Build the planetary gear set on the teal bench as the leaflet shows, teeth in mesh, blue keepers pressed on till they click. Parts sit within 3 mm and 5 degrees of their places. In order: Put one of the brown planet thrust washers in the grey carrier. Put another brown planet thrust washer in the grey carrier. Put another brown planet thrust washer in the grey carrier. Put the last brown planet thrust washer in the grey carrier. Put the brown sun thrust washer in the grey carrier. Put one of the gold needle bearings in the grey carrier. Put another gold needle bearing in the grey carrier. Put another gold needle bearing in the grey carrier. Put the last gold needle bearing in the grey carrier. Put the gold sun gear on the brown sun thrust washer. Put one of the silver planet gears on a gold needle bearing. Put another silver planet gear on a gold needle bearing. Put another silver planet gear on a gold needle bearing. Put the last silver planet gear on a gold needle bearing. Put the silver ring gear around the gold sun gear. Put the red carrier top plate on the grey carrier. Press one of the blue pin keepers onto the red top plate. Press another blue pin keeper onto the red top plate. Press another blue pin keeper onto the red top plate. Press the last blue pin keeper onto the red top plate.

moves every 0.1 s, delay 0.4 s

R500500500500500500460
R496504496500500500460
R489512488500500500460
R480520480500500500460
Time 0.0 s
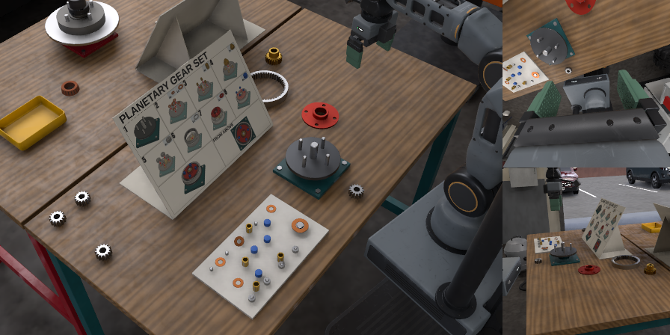C549 R574718531499600500577501564094e625673465

R473526473500500500460
R470530470500500500460
R469531468500500500467
R470531468
R470532468
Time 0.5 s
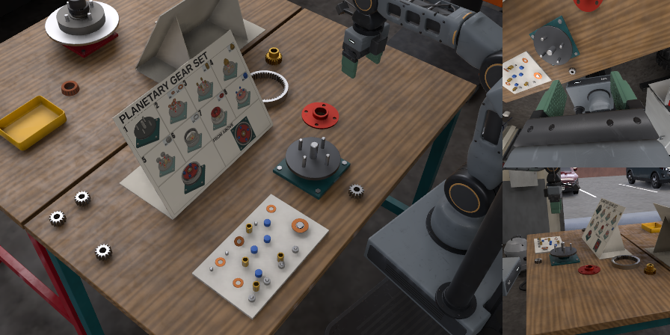C549 R568724525499600500577500564069e626673464

R469532469
R469531469
R469531469
R469531468
R469532468
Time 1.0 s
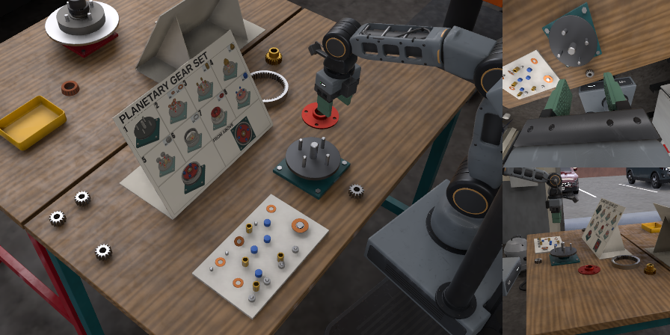C549 R552741508500600500577500564054e622673464

R469532469
R469531469
R469531468
R469531469
R470532469
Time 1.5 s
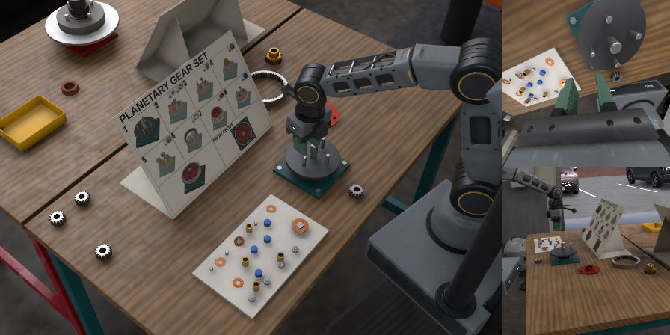C549 R536758490500600500577500563032e610676466

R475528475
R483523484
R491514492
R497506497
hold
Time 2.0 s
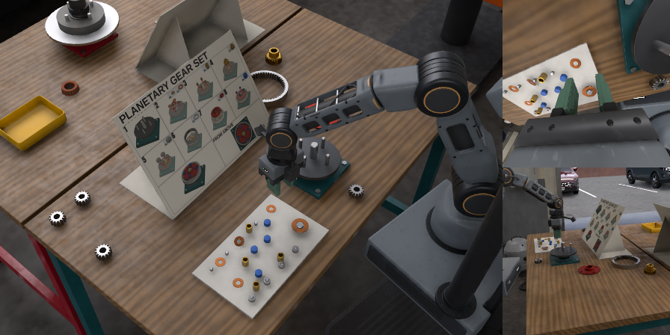C549 R520775474501600500577500563032e593682464

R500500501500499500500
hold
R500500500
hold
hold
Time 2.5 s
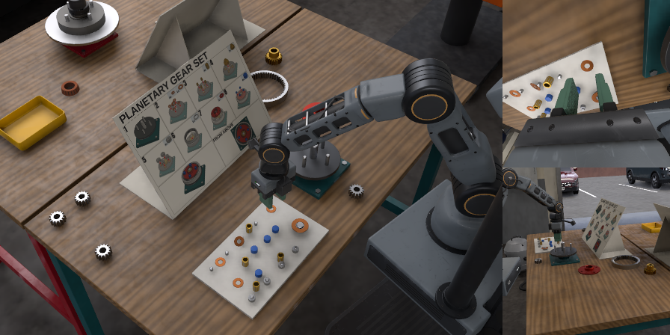C549 R517780470500600500577500563032e588686463

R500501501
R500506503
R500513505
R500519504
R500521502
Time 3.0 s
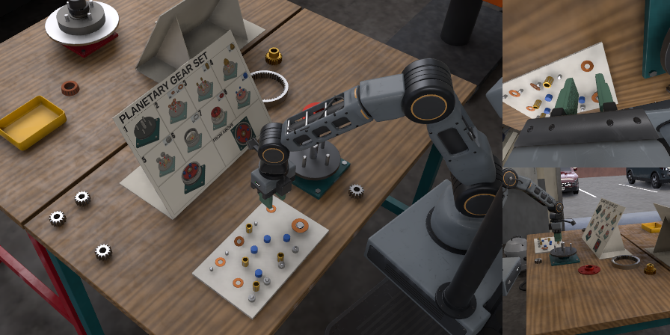C549 R517780470500600500577500564032e587686463

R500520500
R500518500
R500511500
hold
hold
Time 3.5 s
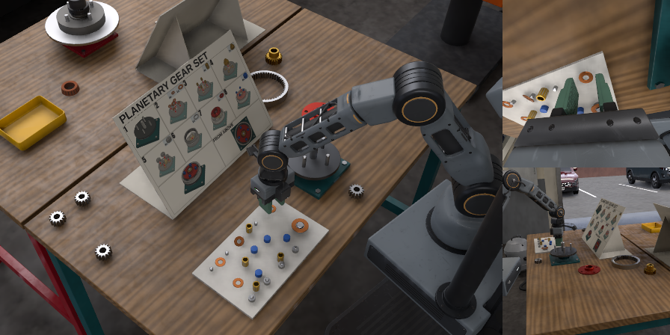C549 R516788472500600500577500564032e584688464

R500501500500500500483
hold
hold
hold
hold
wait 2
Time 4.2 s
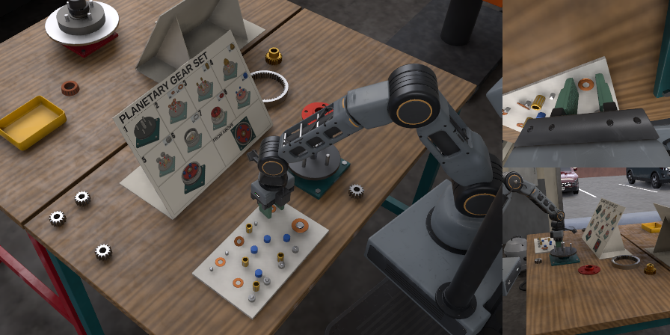C549 R516792472500600500577500564032e582690464

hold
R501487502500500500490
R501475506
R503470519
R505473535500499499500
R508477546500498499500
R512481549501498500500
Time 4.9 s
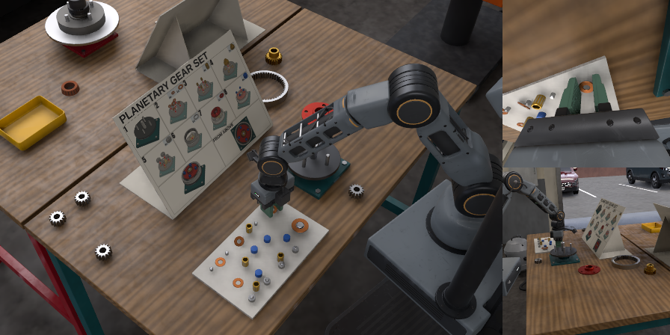C549 R516790472500600500577500564023e583689464

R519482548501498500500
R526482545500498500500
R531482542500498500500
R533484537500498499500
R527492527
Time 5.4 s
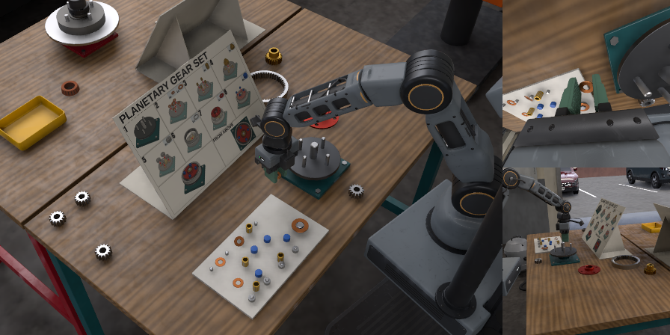C549 R520777491500600500575500566022e590685470

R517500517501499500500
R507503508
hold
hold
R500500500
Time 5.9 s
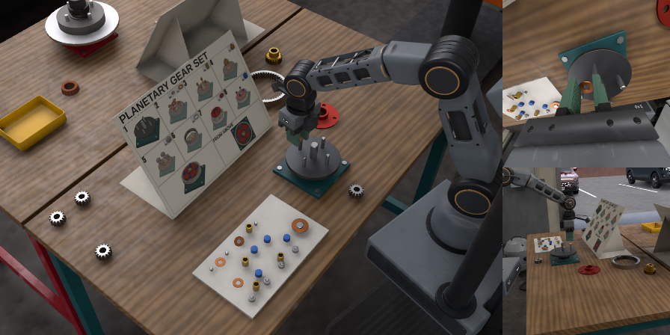C549 R534769511500600499573501568022e600681475

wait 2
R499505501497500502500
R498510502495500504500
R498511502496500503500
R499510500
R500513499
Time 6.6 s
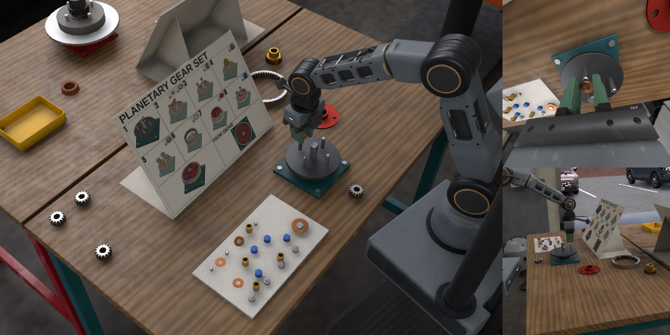C549 R536769514500600500573500569022e601681476

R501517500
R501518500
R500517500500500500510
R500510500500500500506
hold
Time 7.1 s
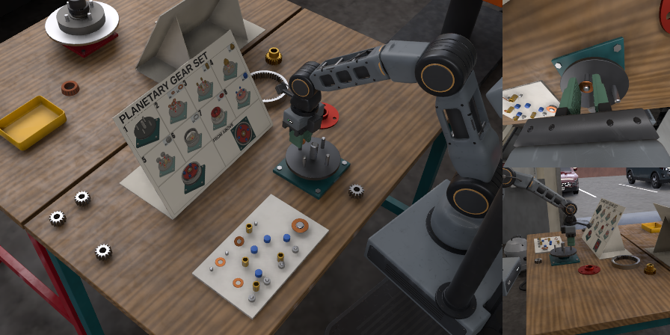C549 R535775514496600495573506569022e598682478

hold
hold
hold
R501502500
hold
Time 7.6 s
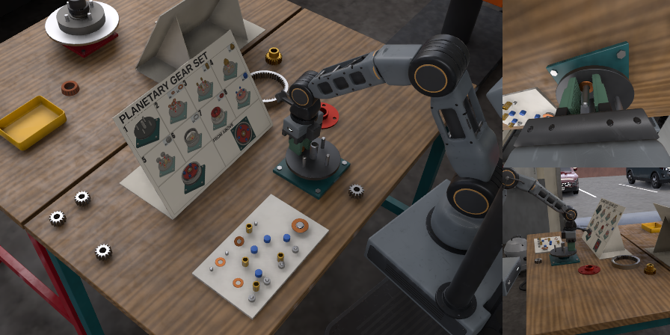C549 R535781514496600496573506569023e596684480

hold
R501488500
R501474500500500500503
R498464496
R494465488
R487480472500500499500
R481498457
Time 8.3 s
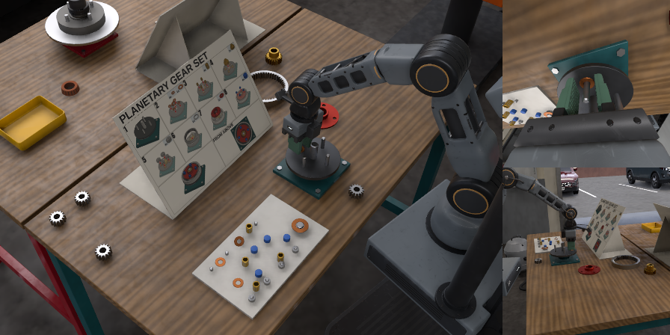C549 R535778514496600495572506569028e597684479

R477508449501500499500
R478509449
R479509449
R478510449500500499500
R477510449
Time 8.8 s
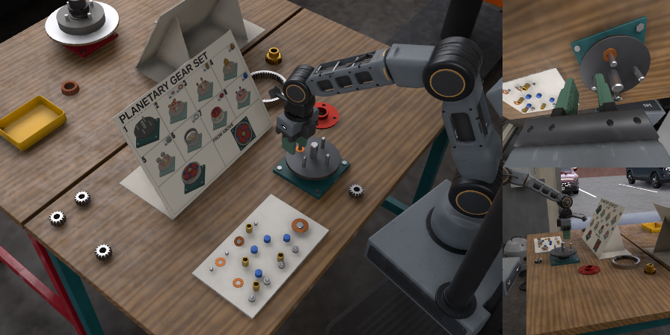C549 R529768500496600496573505569031e600680472

R477510449500500500500
R478510449500500500500
R477510448
R477510448501500500500
R478510449
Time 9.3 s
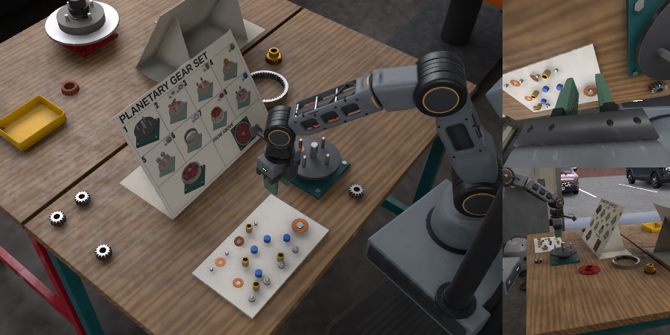C549 R518773472498600498573503569031e593683464

R478510449500500500500
R477510449500500499500
R477510449
R479510452500500500500
R484510464
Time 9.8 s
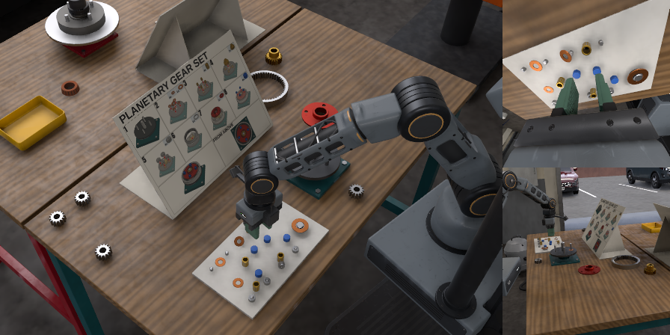C549 R507778444499600499573501569031e583689454

R490511478
R495507491
R499503497
hold
R500500500500500500500
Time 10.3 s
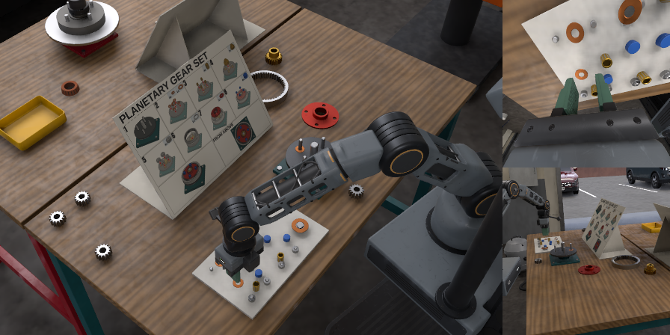C549 R497782422500600500573500569031e573701442

hold
hold
hold
R500508501
R500515502
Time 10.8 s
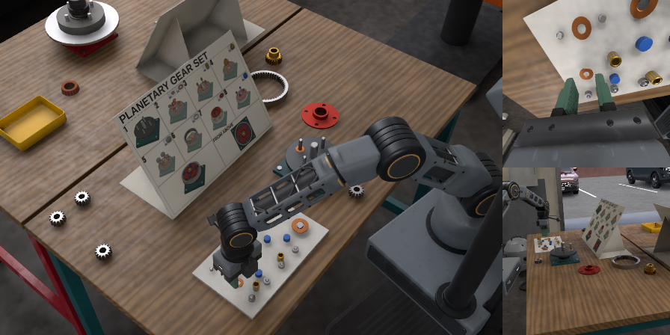C549 R496784419500600500573500569031e571703441

R500518501
R500515500
R500509500
hold
hold
R500501500500500500483
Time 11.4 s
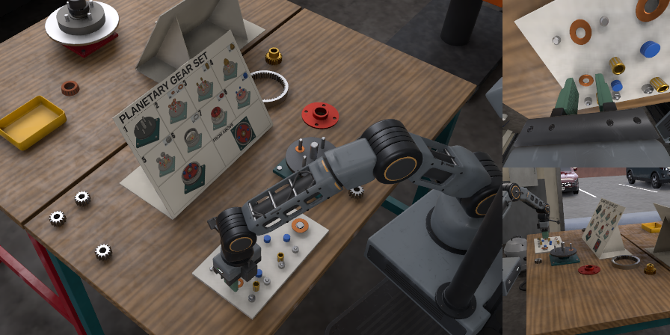C549 R496789420500600500573500569031e570705440

hold
hold
hold
hold
hold
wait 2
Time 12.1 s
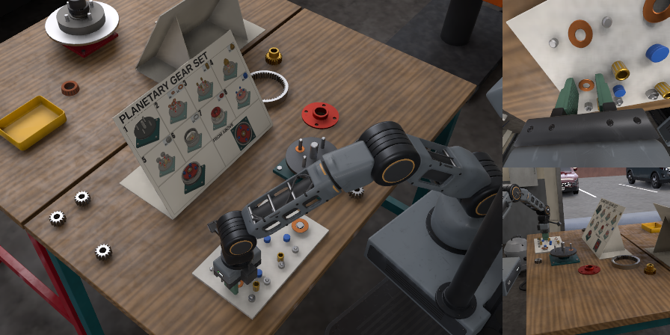C549 R496792420500600500573500569030e569706440

R501488502
R503476505
R512473516
R522479529
R528484539
R532488544
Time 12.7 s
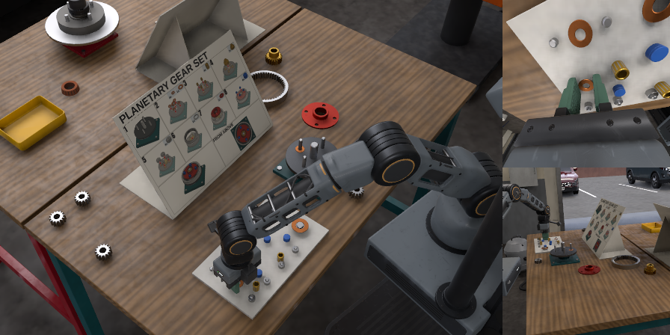C549 R496790420500600500573500569024e570705440

R533490546
R533490546
R533490546
R534491546
R533491546
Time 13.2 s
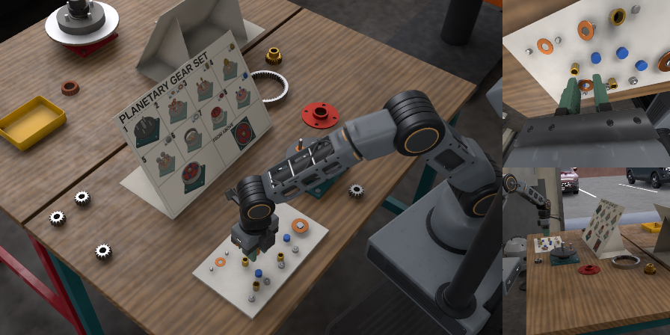C549 R507780436500600499573501569024e581691449

R533491546
R533490546
R533490546
R534491546500499499500
R534491546
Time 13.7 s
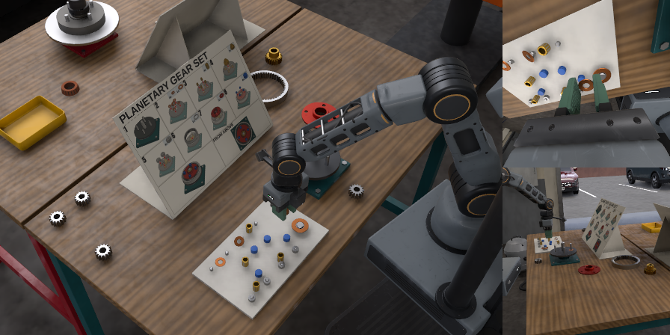C549 R525775460499600499573501569024e596681459

R533491546
R531492544
R524497534
R515502521
R506503510
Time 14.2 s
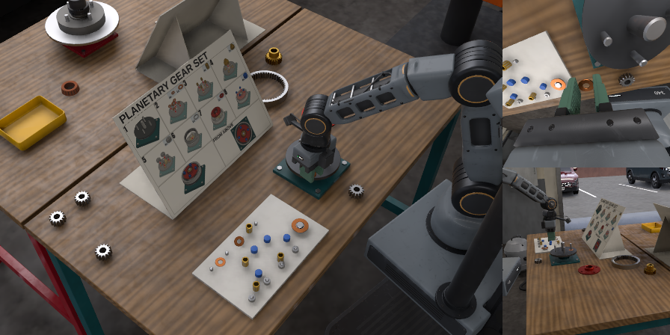C549 R542770485500600499572501569024e610676464

hold
hold
R500500500
hold
hold
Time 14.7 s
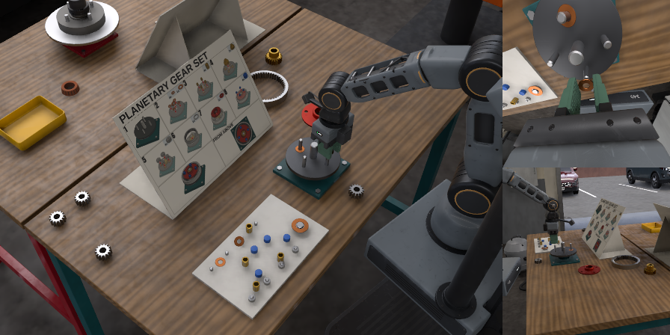C549 R553769500500600499572500569024e615675466

R500506500
R500511500
R499511500
R500510500
R500513499
R500517500
R500518500
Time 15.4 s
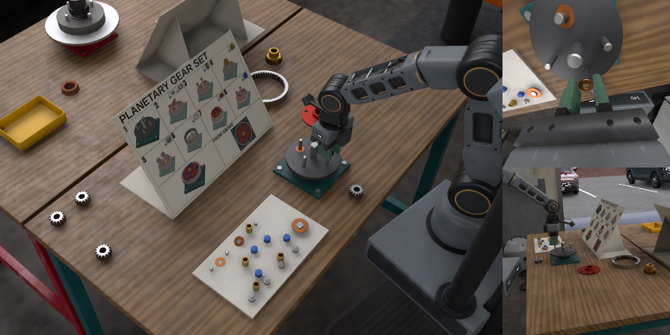C549 R553772500500600500572500569024e614675467

R500516500500500500508
R500509500
hold
R501500500
hold
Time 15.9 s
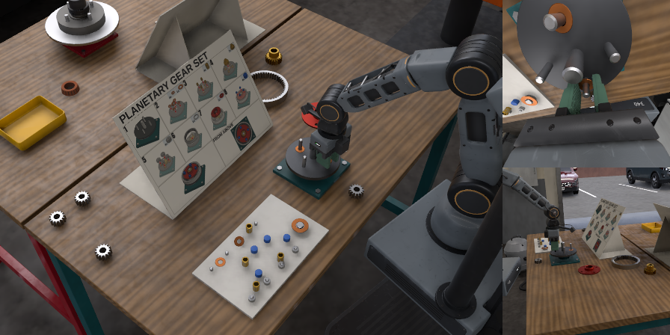C549 R553779500500600500572500569023e610676469

R500500500
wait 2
R500488500
R499475500
R497465498500501500500
R492464493500503500500
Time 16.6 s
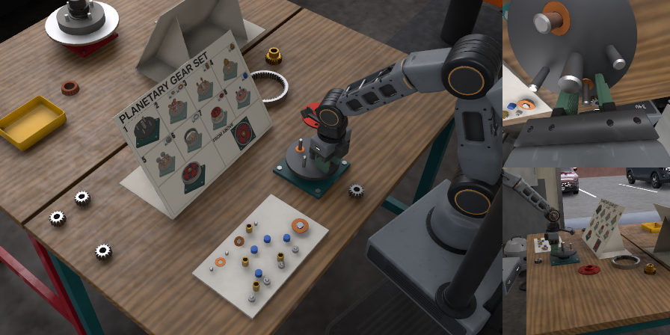C549 R553782500500600500572500569031e608677470

R481479482500509500500
R470497471500516500500
R463508465500519500500
R462509464500519500500
R462510464500519500500
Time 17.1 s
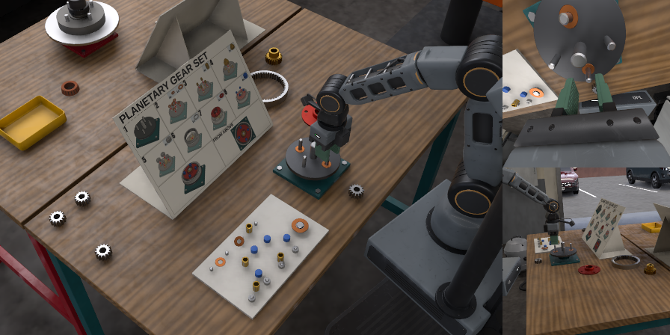C549 R551769499500600500573500568031e615675466

R462510464500519500500
R462510463500519501500
R462510463500519501500
R462511463500519501500
R462511464500519501500
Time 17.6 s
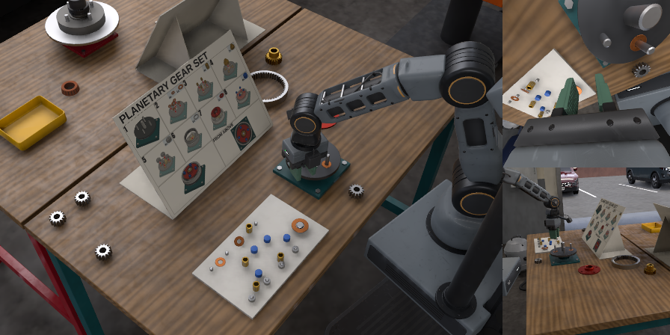C549 R533770481501600500591499541031e603678464

R462510464500519501500
R461510464500519501500
R461511463499519501500
R462511463499519501500
R463510464500519501500
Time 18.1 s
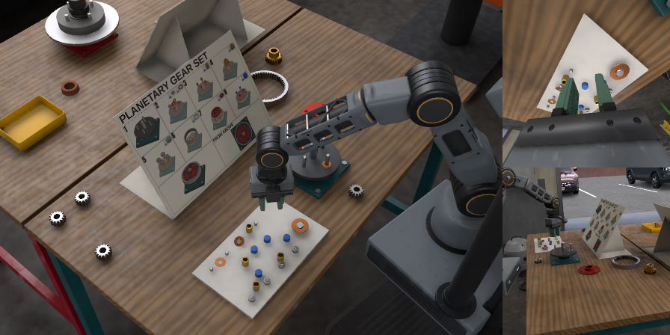C549 R513775461501600500600499507031e587686459

R465510467500518501500
R474512475500513500500
R484512485500508500500
R492508494500504501500
hold
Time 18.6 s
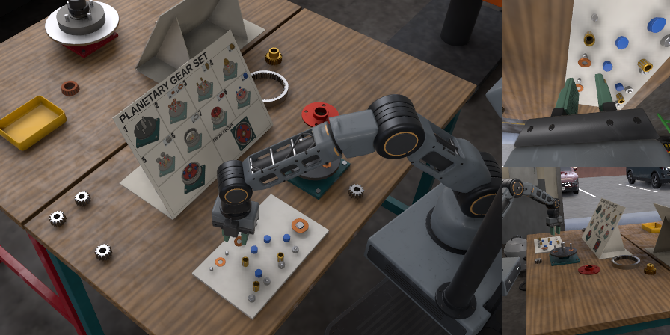C549 R493780441500600500596500472031e571701450

hold
hold
hold
R500508500
R501515500
